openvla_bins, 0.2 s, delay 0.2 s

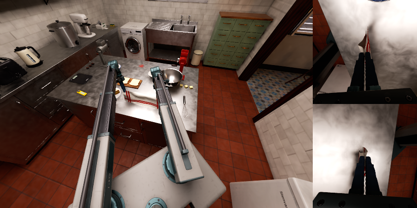R 40 -50 910, 20 81 55, -26 58 -77, 3. L -294 -124 968, 22 81 54, 27 -59 77, 3. Camera 810, 0 -62 -78

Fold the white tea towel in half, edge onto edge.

128 128 129 129 127 128 0 128 128 129 129 127 128 0
